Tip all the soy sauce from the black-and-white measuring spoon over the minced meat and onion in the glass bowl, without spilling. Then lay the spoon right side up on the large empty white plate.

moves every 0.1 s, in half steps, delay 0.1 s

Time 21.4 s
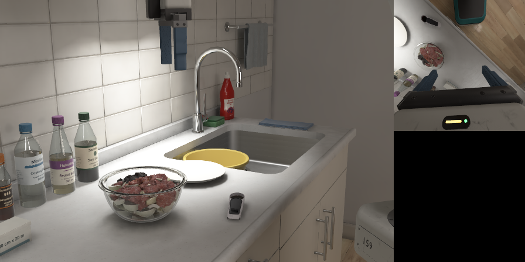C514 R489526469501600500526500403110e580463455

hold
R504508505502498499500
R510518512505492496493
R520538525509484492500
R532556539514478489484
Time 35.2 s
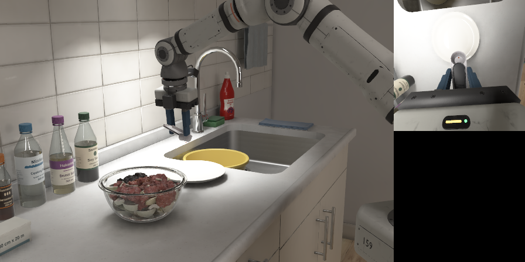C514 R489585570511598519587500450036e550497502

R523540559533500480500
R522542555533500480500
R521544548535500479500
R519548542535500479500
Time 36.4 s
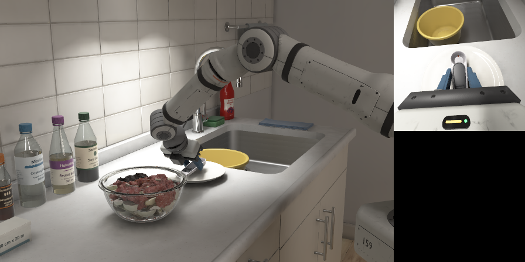C514 R498617592535571561586500450036e537522509

hold
hold
hold
R500500500
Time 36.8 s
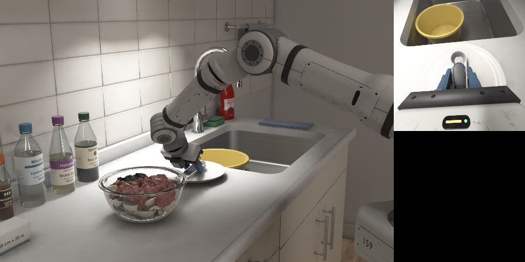C514 R497618592536571561587500450036e536522509

hold
R500500500500500500522
hold
hold
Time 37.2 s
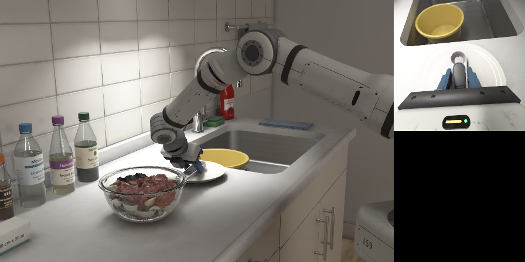C514 R497618592536571561587500450042e536522509

hold
hold
hold
hold
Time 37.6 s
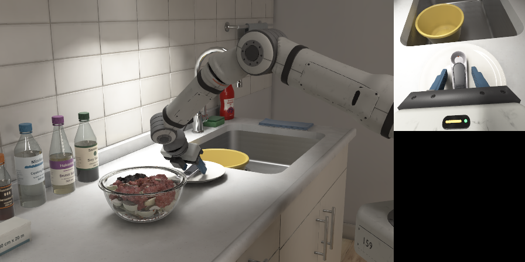C514 R497618592536571561587500450058e536522509

R499492498
R499480496500500500510
R495460491
R492442484500500500521
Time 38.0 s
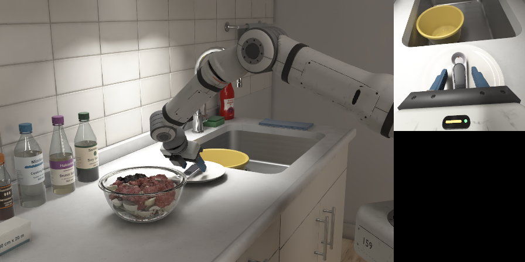C514 R497614591535571561587500450066e537519508

R487424477
R486410473500500500515
R486406473
R486410473
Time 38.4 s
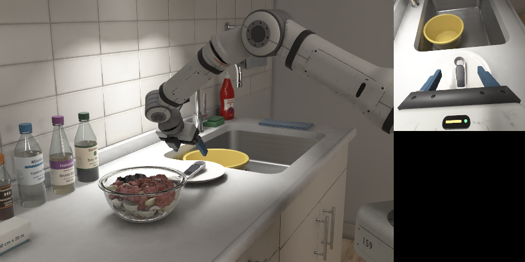C514 R494597586535571561587500450090e539509503

R488430479
R490452485
R496476493
hold
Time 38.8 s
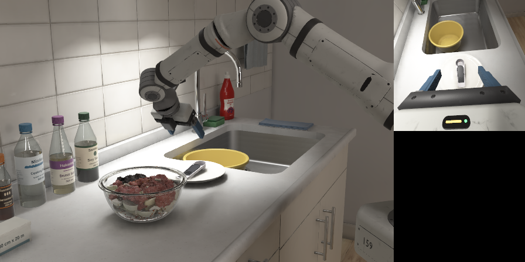C514 R492586582535571561587500450090e541504499

hold
hold
hold
hold
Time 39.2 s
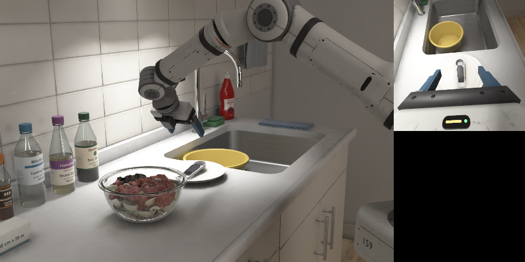C514 R492586582536571561587500450090e541504499

hold
hold
hold
hold
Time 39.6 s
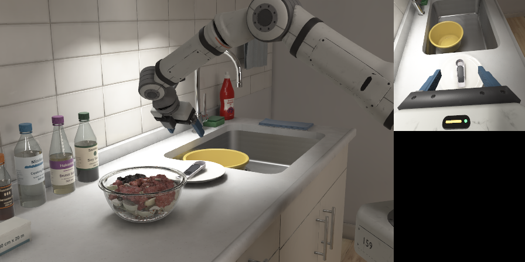C514 R492586582536571561586500450090e541504499

hold
hold
hold
hold
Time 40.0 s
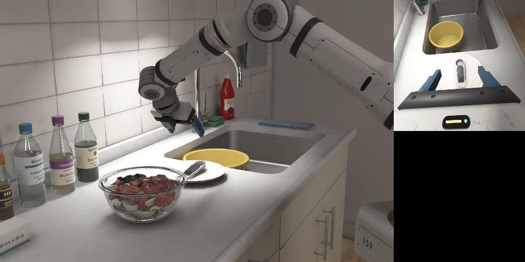C514 R492586582536571561586500450090e541504499

hold
hold
hold
hold
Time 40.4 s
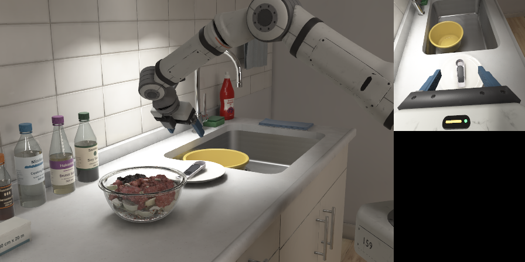C514 R492586582536571561586500450090e541504499

hold
hold
hold
hold
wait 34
done
